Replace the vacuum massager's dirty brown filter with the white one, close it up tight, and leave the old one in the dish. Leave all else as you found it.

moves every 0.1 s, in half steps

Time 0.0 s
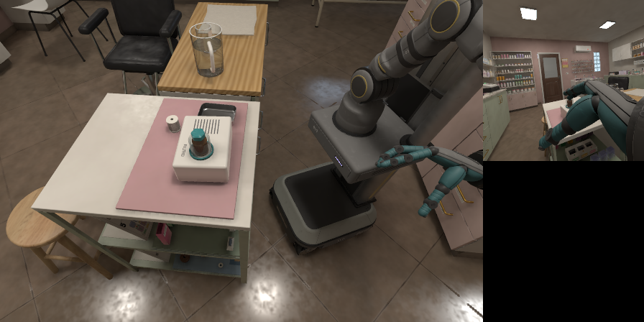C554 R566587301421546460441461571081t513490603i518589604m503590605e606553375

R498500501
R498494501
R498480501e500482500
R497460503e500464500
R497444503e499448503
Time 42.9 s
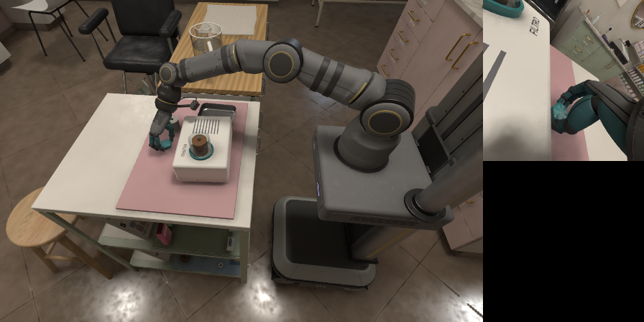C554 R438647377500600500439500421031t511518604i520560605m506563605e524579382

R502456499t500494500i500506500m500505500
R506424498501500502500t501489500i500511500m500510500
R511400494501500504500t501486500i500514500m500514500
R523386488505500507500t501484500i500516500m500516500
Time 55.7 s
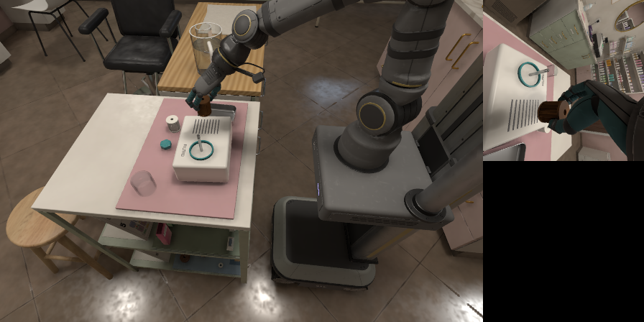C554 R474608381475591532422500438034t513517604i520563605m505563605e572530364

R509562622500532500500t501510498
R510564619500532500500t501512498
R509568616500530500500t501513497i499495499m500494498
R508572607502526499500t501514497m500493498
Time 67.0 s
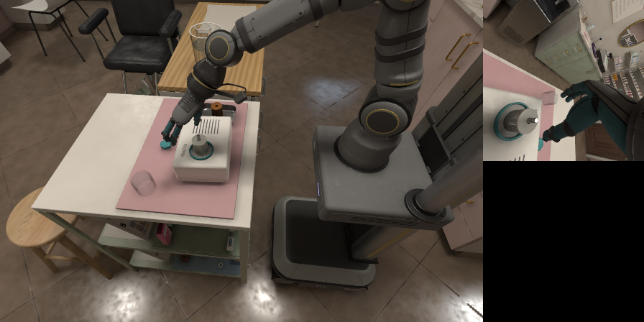C554 R461608352475594522432499427071t512498605i520581606m505581606e563533365

R387534449509518507500
R388546448510518509500
R390552447510518509500
R398560451510516509500
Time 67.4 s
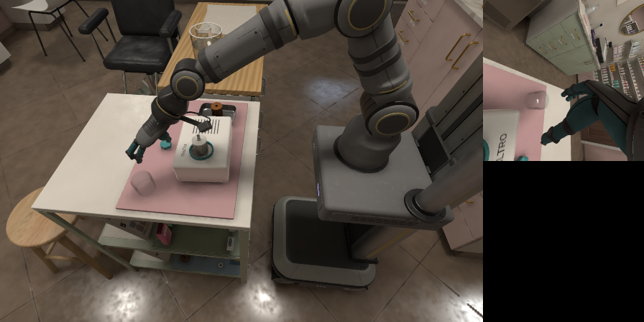C554 R442616344475592530424500435075t512495605i520582606m505583606e546541360

R406564455507514508500
R429564468506510506500
R455556480504508505500
R478540491
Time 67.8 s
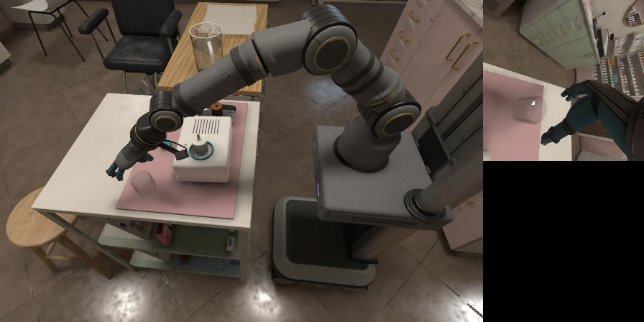C554 R430626338474590535420501439075t512495605i520582606m505583606e534552351

R492524496
R498512501
hold
hold
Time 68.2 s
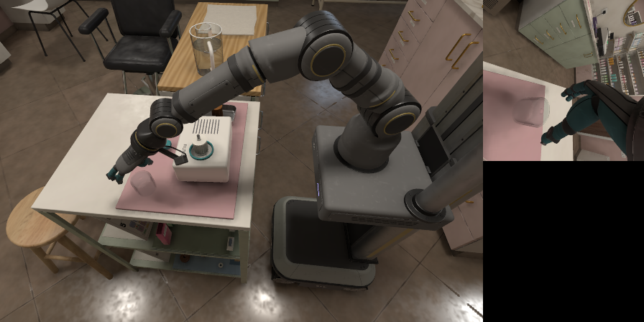C554 R429628338474590535420500440075t512495605i520582606m505583606e532554350

hold
R503514501
R503530501
R503548503
R503556503
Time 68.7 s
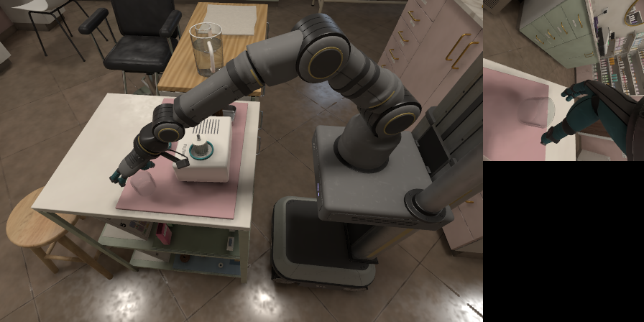C554 R430632338474590535420500440075t512495605i520582606m505583606e531555350

R503558503
R503552501
R500540500
R500526500
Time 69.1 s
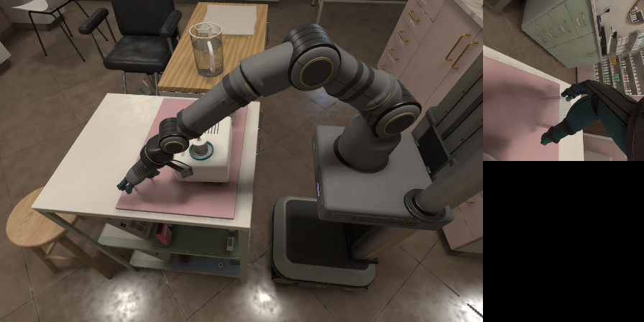C554 R430642338474590535420500440075t512495605i520582606m505583606e529559349

R501514502
R501506502
hold
hold
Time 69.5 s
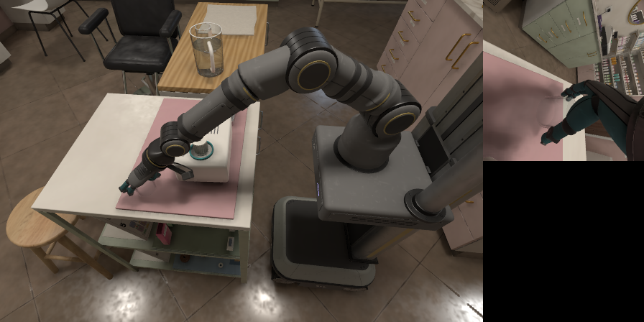C554 R430644338474590535420500440075t512495605i520582606m505583606e528560349

hold
Rt501504500i500495500m500495500
Rt501510500i500490500m500490500
Rt500510500i500489500m500489500
Rt500509500i500491500m500490500
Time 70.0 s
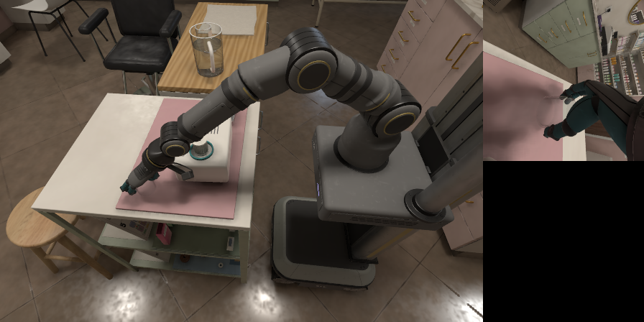C554 R430644338474590535420500440057t513504605i520573606m505574606e528560349

Rt500503500i500496500m500495500
Rt500501500i499500500m500499500
Rt500510500i499496500m500496499
Rt501519498i499492499m500492498
R501486502t501522498i499490499m500490498
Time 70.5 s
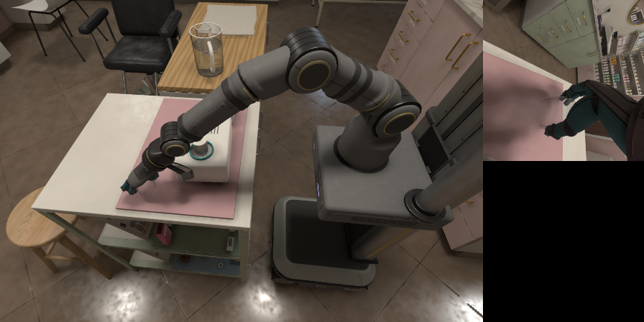C554 R430644338474590535420500440051t513507605i520570606m505570605e528560349

R501464502t501522497i499488499m500489498
R506434504i499487499m500488498
R513404508500498500500
R528384513500494500500t501522497
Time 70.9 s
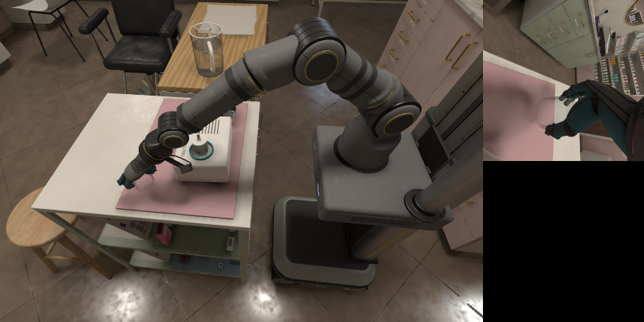C554 R430637338474590535420500440050t513507605i520570605m505569605e531555350

R546378522500492500500
R566388532500490500500
R584402538500488500500
R597416546499484498500
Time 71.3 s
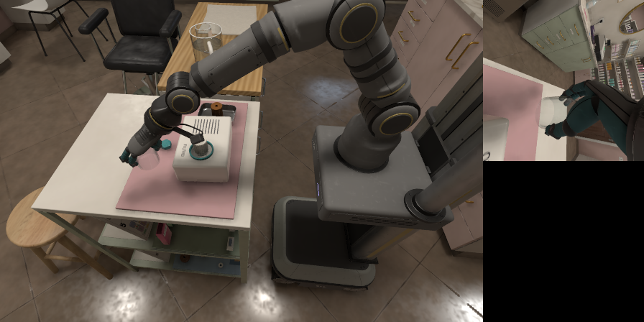C554 R441615343471590533424499435050t513507605i520569606m505569605e544542357

R606428549499482498500
R612438552499482498500
R614446553499482498500
R601466547499484498500
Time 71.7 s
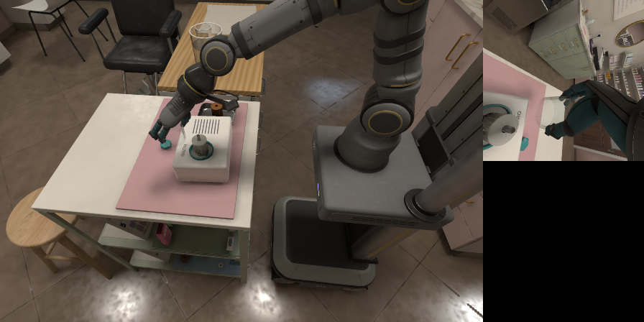C554 R457605350468590530430499428050t513507605i520569606m505569605e564532363

R581492537499486498500
R551512524499490498500
R526518514
R509514507
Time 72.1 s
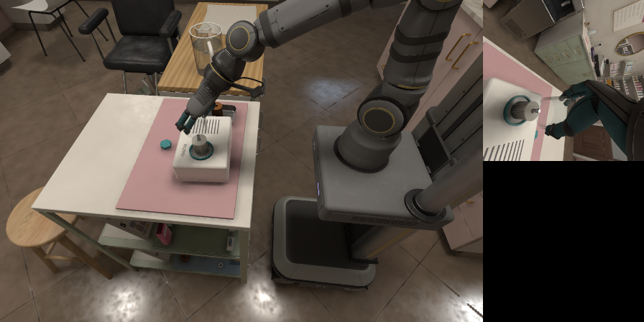C554 R471603356466590528436499423050t513507605i520569606m505569605e573530359

hold
hold
hold
hold
R499518498
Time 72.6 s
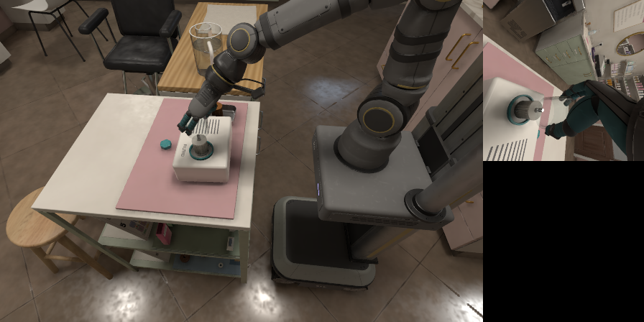C554 R471604356466590527436500423050t513507605i520569606m505569605e573530359

R499536498
R499554498
R500562500
R500562500
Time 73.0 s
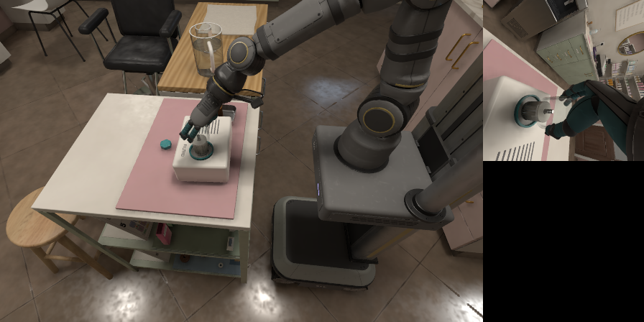C554 R471612356466590527436500423050t513507605i520569606m505569605e570531362

R500558500e471508519
R500544500
R500532500
R500524500
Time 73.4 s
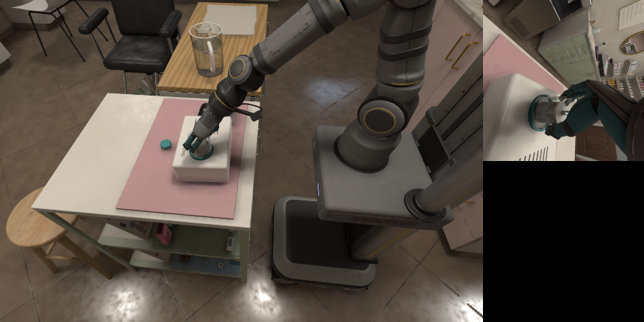C554 R471621356466590527436500423050t513507605i520569606m505569605e565532365

R499518503
R501512502
hold
hold
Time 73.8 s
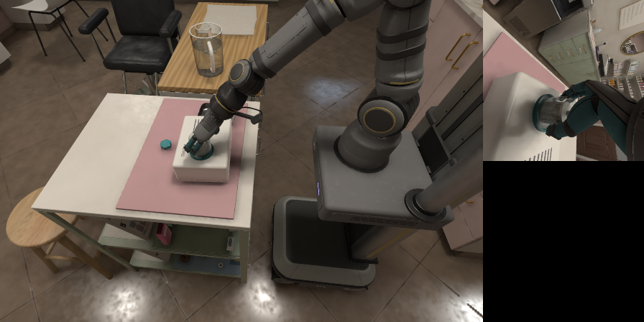C554 R471623356466590528436499423050t511507605i520569605m505569605e564532367

hold
R501498502
R501492502
hold
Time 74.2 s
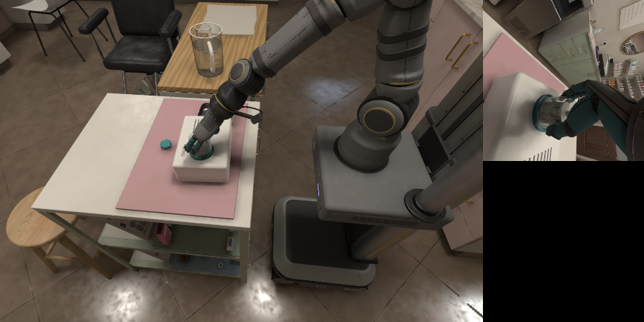C554 R471622356466590527436500423050t512507605i520570606m505570606e564532366

R501496502
R501502502
R501508502t503522497
R501510502
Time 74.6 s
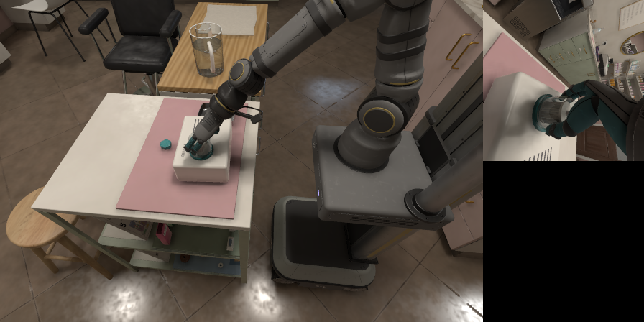C554 R471623356466590527436500423050t512507605i520570606m505570606e564532366

R501510502
R500510500
hold
hold
R501500502500500500500t505522497
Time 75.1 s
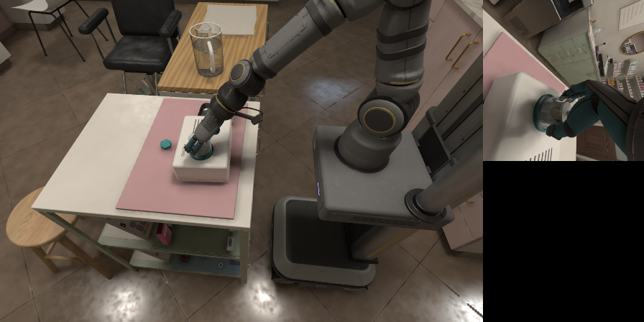C554 R471623356466590528436499423050t511507605i520569605m504570605e564532367

R500494500
R498494501
hold
R500500500
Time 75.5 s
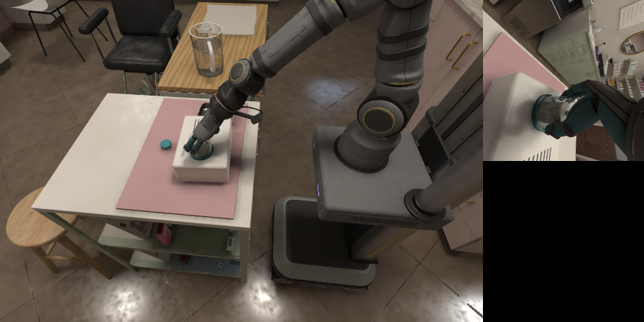C554 R471622356466590528436499423050t514507605i520570606m505569606e565532366

R501506502501500502500
R501510502
R501512502
hold
